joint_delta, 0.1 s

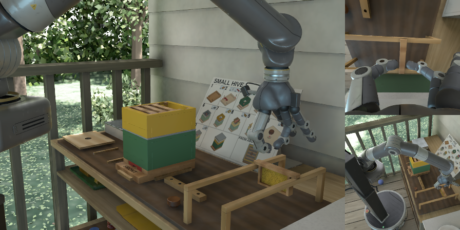R joints 78 49 21 79 -36 63 -35, 347 -592 159, 3 -1 -100, 81 -58 3, 19, tips 0 -23 158, 30 124 157, 0 20 160, -30 124 157. Torso joints 797. Base. Camera -542 -611 445, 93 30 -23, 30 -95 0

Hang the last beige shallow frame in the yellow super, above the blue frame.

R501520494485499488497501t500500500i500500500m500500500r500499501 B500500500
